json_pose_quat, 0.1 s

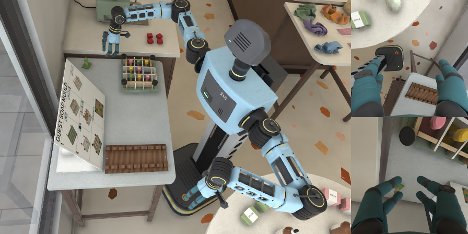R 342 -604 982, 26 0 -96, 7 100 2, 29, tips 18 -23 131, 19 22 131, -19 22 131, -19 -23 131. L 345 296 1050, 0 0 -100, 100 -5 0, 112, tips 19 66 131, 19 -66 131, -19 -66 131, -19 66 131. Base. Camera 746 455 2031, -40 -42 -81, -85 51 16
{"right": {"position": [0.342, -0.604, 0.982], "rotation": [0.133, 0.034, 0.991, 0.005], "gripper": 0.029, "thumb": [0.018, -0.023, 0.131], "index": [0.019, 0.022, 0.131], "middle": [-0.019, 0.022, 0.131], "ring": [-0.019, -0.023, 0.131]}, "left": {"position": [0.345, 0.296, 1.050], "rotation": [0.000, 0.726, 0.688, 0.002], "gripper": 0.112, "thumb": [0.019, 0.066, 0.131], "index": [0.019, -0.066, 0.131], "middle": [-0.019, -0.066, 0.131], "ring": [-0.019, 0.066, 0.131]}, "base": [0.000, 0.000, 0.000]}

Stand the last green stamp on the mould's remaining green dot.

{"right": {"position": [0.374, -0.621, 0.982], "rotation": [0.133, 0.231, 0.963, -0.027], "thumb": [0.018, -0.022, 0.131], "middle": [-0.019, 0.023, 0.132], "ring": [-0.019, -0.022, 0.131]}, "left": {"rotation": [0.001, 0.726, 0.688, 0.001]}, "base": [0.000, 0.000, 0.001]}
